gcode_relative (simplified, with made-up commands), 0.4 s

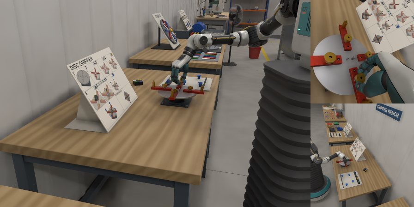R 423 -444 913, 0 -1 -100, 89 46 -1, 18, tips 15 31 124, 23 64 125, 7 65 125, -10 43 56, -22 42 51. Base. Camera 680 933 1327, -9 -93 -36, -100 9 1

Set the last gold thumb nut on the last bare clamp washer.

G91 G1 X-0.3 Y0.9 Z0.1 A0.0 B0.1 C-32.6 S3.4
